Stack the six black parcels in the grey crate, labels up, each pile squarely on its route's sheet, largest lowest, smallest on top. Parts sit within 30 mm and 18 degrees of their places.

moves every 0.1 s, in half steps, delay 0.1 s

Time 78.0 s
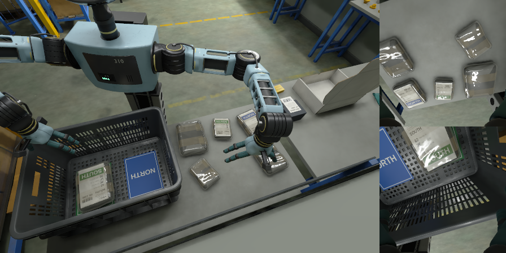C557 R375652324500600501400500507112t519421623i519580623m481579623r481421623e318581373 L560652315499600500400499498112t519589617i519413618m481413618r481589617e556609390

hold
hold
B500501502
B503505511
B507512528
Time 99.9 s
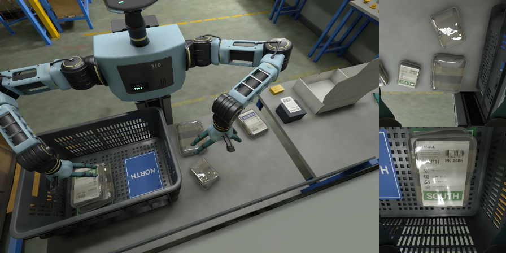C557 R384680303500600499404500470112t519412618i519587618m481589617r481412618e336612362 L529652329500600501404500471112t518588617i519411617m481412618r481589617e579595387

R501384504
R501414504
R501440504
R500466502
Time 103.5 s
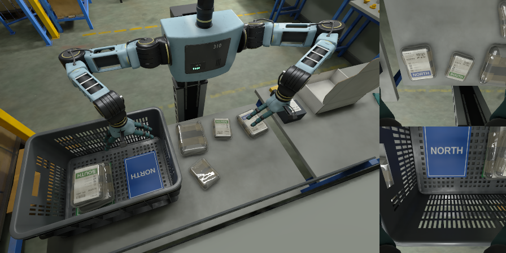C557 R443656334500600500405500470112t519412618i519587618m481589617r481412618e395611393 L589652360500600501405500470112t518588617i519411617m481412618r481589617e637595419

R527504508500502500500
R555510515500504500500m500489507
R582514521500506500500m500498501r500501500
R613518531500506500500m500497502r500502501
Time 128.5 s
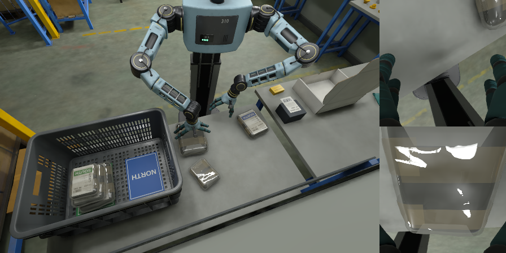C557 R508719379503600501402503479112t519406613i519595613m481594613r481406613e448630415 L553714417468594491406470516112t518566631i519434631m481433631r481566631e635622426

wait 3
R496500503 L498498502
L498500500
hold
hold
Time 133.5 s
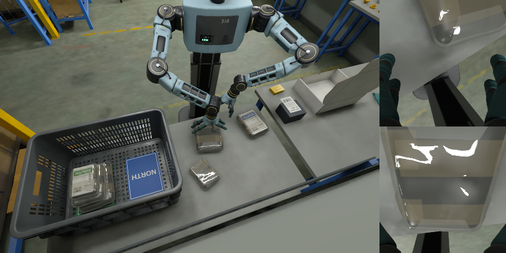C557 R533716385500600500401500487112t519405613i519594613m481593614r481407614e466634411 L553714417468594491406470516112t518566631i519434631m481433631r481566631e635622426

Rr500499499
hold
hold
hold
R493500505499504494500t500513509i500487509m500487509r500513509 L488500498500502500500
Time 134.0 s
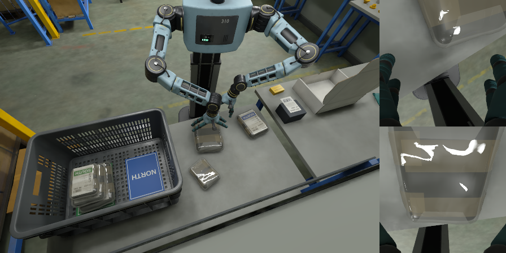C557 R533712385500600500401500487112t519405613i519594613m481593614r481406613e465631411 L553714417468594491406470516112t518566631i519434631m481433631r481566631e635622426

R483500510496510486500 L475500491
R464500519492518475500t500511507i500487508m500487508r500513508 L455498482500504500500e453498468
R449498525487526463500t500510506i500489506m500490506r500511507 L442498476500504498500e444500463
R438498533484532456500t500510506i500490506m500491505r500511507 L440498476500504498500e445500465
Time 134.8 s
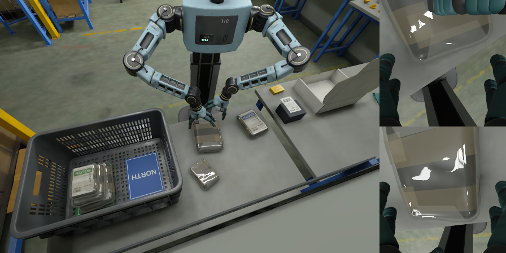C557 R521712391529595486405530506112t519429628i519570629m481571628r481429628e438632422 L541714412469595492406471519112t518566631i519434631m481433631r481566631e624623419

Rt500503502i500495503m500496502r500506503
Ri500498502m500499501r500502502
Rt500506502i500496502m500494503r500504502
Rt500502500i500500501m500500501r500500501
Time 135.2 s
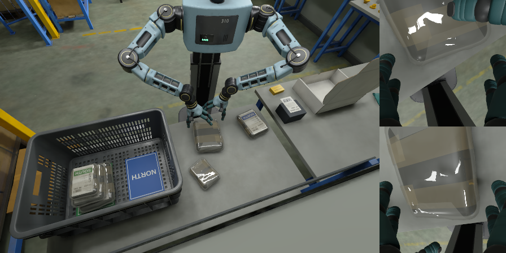C557 R519712393534592482407536510112t519432630i519567630m481567630r481433630e433633426 L540714412469595492406471519112t518566631i519434631m481433631r481566631e623623419

Ri500501500m500501500r500499500
R500504502t500498500 L501504504
R501512504500498500500t500499500 L501512506
R501530506 L501530508500500502500
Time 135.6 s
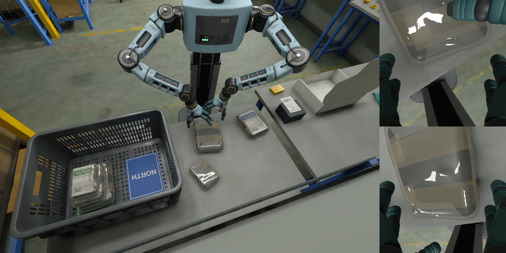C557 R519712393534592482407536510112t519433630i519567631m481566631r481433631e433633426 L540714412469595492406471519112t518566631i519434631m481433631r481566631e623623419

R501548506500496500500 L501548508
R509558505 L495558505
R521556505e531526490 L482556501
R529544506 L471544498498498500500
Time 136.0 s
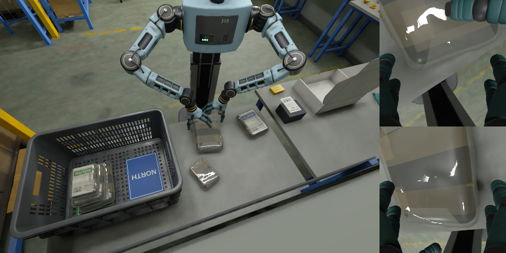C557 R520720393535592483407536509112t519433630i519567631m481567631r481433631e435636426 L540722413468595493406470519112t518566631i519434631m481433631r481566631e622628419

R531526508 L467526499
R525510507 L474512500
R517502506
Rm500494502 L490500501i500508504
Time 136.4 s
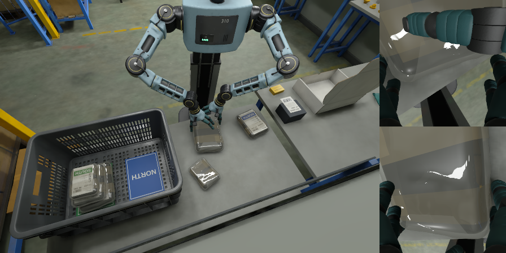C557 R524724394534592483407536508112t519433630i519567631m481573628r481433631e440639424 L536727412469595491406471518112t518566631i519426627m481433631r481566631e617632419

Rm500491504 Li500512505
Ri500499500m500488505 Li500514507
Rm500487506 Li500516507
R504496501m500485506 L496496503i500518508
R503484504495502495500m500484506 L499486504499502504500i500520508
R503466506493500491500i500498500m500482507 L499470504495504507500i500522508
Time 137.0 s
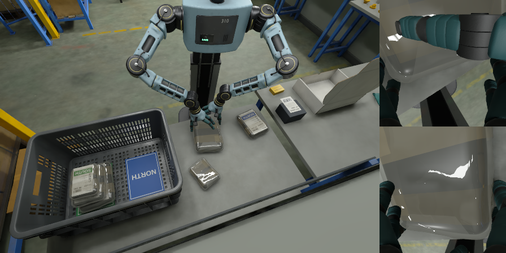C557 R524724394534593483407535508112t519433630i519568631m481574627r481433631e440639424 L535727412469595491406471518112t518566631i519424626m481433631r481566631e616633419

R499436508486500486500i500499500m500481507 L501444506490504512500i500522508e533472503
R497410510483498482500m500480507 L501420508486506514500i500523508
R498386512479498481500m500479507 L503398510484506514500i500523508
R498374512479498483500m500478508 L501384510481506511500i500523507
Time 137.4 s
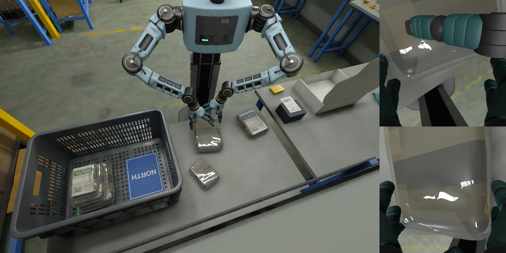C557 R523717394539590478409541505112t519433630i519567630m481573628r481433631e435637427 L536720412465593487407468519112t518566631i519428629m481433631r481566631e621630419

R499364510480500487500m500477508e455452523 L499376508483504506500i500523507
R503364504485500492500m500476508e467446511 L499372504486504504500i500523507e529432502
R507378493501502496500m500476507 L501378492503504504500i500524507e524414501
R511400476524502501500m500475507 L505388479523504505500e523414505
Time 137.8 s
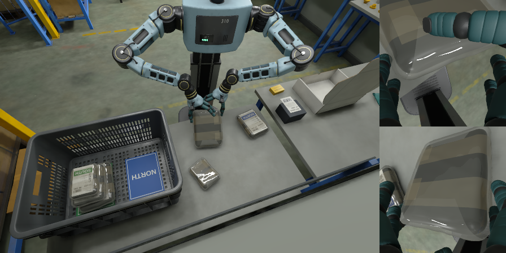C557 R522696395545584468412547499112t519433630i519567630m481571629r481433631e426629431 L537701413461590479409466523112t518566631i519431630m481433631r481566631e628621421

R514436456555502504500m500475507 L509408460553502507500e524450511
R520470441580500509500m500475507 L510426442578502511500i500523506e511490507
R523496430592500507500 L508446428591502516500
R526510428592500505500m500477506 L507462420590502520500
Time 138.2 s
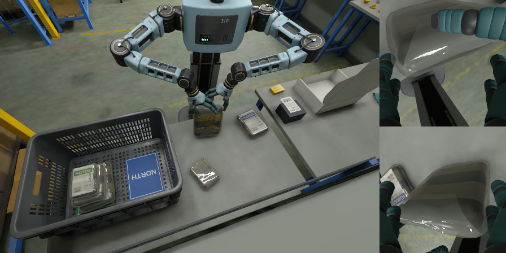C557 R523685390541590488410542510112t519433630i519567630m481566631r481433631e431622424 L539686408461592500409461514112t518566631i519435632m481433631r481566631e632611422

R526516426565502501500 L502480417565504517500i500520504
R525518422 L502498417534504513500
R522514414499502496500m500478505 L502514413499504506500i500521505
R521512404475502493500m500477506 L505526406474502502500
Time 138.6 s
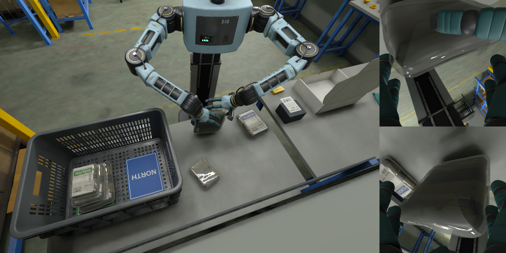C557 R525688379537589525408532525112t519433630i519567630m481567631r481433631e448624414 L541682396455582535412453497112t518566631i519432630m481433631r481566631e626618419

R520510400450502491500 L507538404449502499500i500523506
R520512400434504489500 L507550404433502497500i500524506
R520522410430504490500m500475506 L504560415429502496500
R516536429436504489500 L502570429435502495500
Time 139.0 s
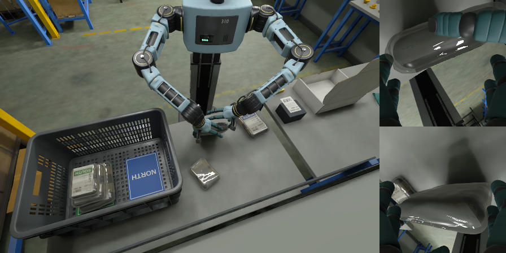C557 R528691361540591508409538517112t519433630i519567630m481568630r481433631e454625412 L543688379457588519411455506112t518566631i519432630m481433631r481566631e622619417

R512562458454502492500m500474506 L498586456453502498500e486526498
R510588484 L494602483i500524506
R508608511492504497500m500475506 L491610509490502501500i500525507
R508612527504504499500m500475506 L488610528502502500500
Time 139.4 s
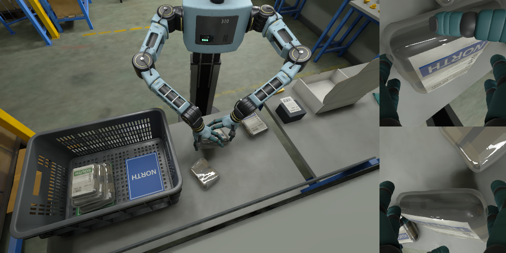C557 R529699350543589483410544506112t519433630i519567630m481567630r481433631e453629413 L544702369460591494409462518112t518566631i519432630m481433631r481566631e621622417

R507604535511504505500 L487598536508502497500
R509590537516504510500 L483582539511502494500i500526507
R509570533514504510500 L484562532509502493500
R510550525511504509500t500495497i500505497m500480505r500495497 L487544526507502495500t500506496i500520505m500495497r500506497
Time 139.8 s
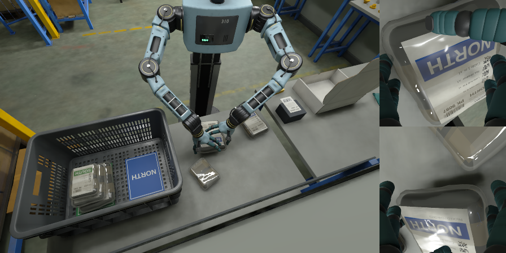C557 R528717354539591486409541508112t519433630i519567630m481567630r481433631e459637414 L543719373462593497408463516112t518566631i519432630m481433631r481566631e616630418

R504526516509502505500t500490494i500510494m500488502r500490493 L492522517506502497500t500511493i500513502m500490494r500511494
R501508508508502501500m500490502 L499504510506502501500i500511501r500510494
R496496503506502499500m500491502 L503492506i500509501
R494492503506502499500m500494501 L505488505505502503500i500507501m500497498
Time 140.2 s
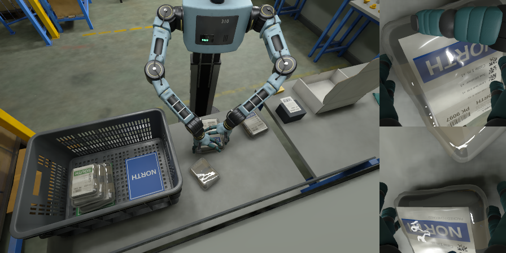C557 R528724357535593491407536511112t519425626i519574626m481567629r481426626e463639414 L543725376465594501407466514112t518575626i519432629m481426626r481574626e612633418

R494494515m500497500 L502490514504502501500i500504501
R492496531504502497500m500500499r500499500 L500494528504502501500i500501501
R490500558m500502499 L497498551503502504500i500499500
R487502579503500495500m500504499 L495502567503502504500i500497499
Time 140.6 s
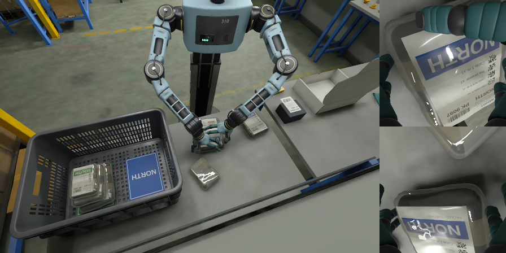C557 R527724359535593493407536512112t519423625i519576625m481566629r481423624e462639414 L543724378464593504408464514112t518577624i519434629m481423624r481577624e614633418

R489504578m500508497 L495502567503500504500i500493497
R491502564m500509496 L496500555503500504500i500491496
R495502539502500498500 L497500535i500492497
Rm500504498 Li500495498
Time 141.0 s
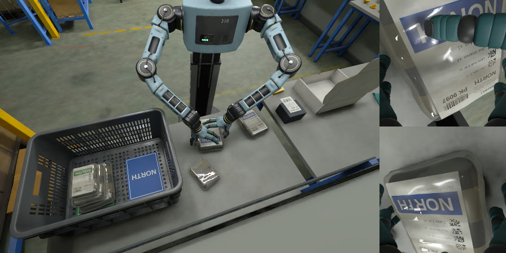C557 R526724370537593494408537513112t519423624i519577625m481573626r481423624e453639417 L543724388463593505408462514112t518577624i519428627m481423624r481577624e618632419

R499500506
hold
hold
R499504510 L499504508
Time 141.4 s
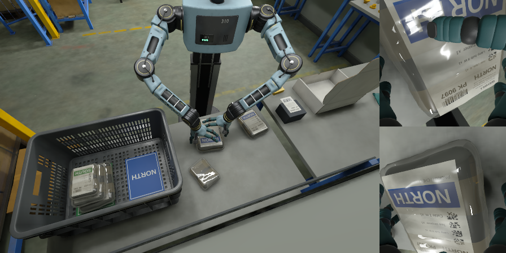C557 R525724372538593495408538513112t519423624i519577625m481576625r481423624e451639418 L542724389462592505409461514112t518577624i519423625m481423624r481577624e619632420

R500510516 L496510513
R499516520500498500500 L495516519500498498500
R501516520t500505503i500495503m500495503r500507504 L493516519t500494504i500506504m500506504r500494504
R506512517t500511507i500489507m500489507r500513507 L488512514t500488507i500513506m500512507r500488507e485500494
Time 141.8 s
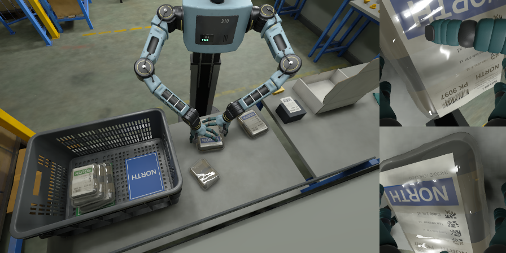C557 R525726374538593495408538513112t519423625i519576625m481576625r481423625e451639418 L542726391462592505409462513112t518577624i519424625m481423625r481577625e619633420

R514506512t500511506i500489506r500512506 L483506508t500487506i500513506m500512506r500487506
R513500506t500511504i500489504m500489504r500511504 L486502502t500489503i500511503m500512503r500488503
Rt500501500i500498500m500497501r500501500 Lt500499500i500504502m500503501r500497501
R506498501t500501500i500495501m500490503r500504501 Lt500499501i500511504m500505502r500495502
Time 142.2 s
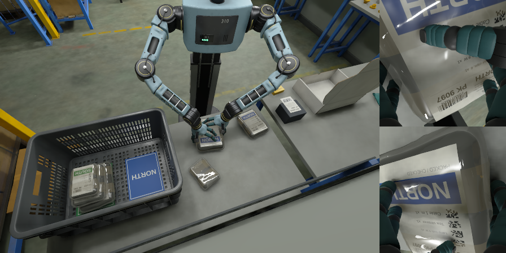C557 R527727376537593495408537512112t519437631i519564631m481572628r481436631e451640418 L540727392463593505408463513112t518563631i519429628m481437631r481563631e617633419

Rt500504502i500490503m500483506r500509503 Lt500495502i500518506m500510503r500490503
Rt500507503i500488504m500481507r500511504 Lt500494502i500518506m500511503
Rt500506502r500510503
hold
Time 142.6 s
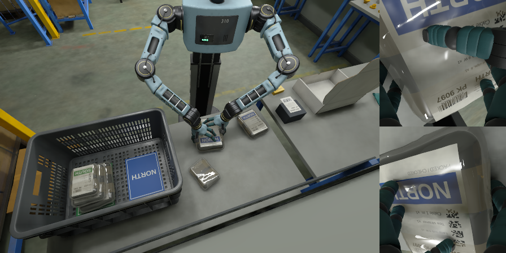C557 R526727376537593495408538512108t519438632i519562631m481571628r481439632e451640418 L540727392463593505408463512112t518561632i519430628m481439632r481560632e616633419

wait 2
R508488503 L492488501
R510476503 L490476501
R510450503 L490450501
R511422505 L490422501
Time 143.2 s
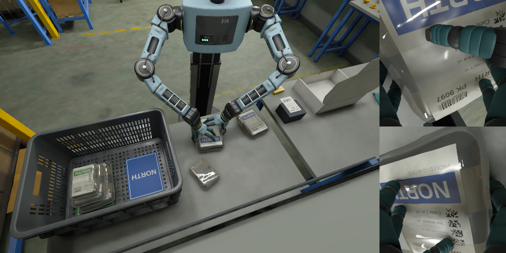C557 R526726376538593495408538512106t519440632i519562632m481571629r481441633e451640418 L540726392463593505408463512112t518560632i519430628m481439632r481559632e617632419

R506394503502504500500 L492394499500506500500r500494502
R504374501502510500500e472438488 L491374495500510500500
R500364498502516500500 L488364488500516500500
R495360495502522500500 L487360482498522500500
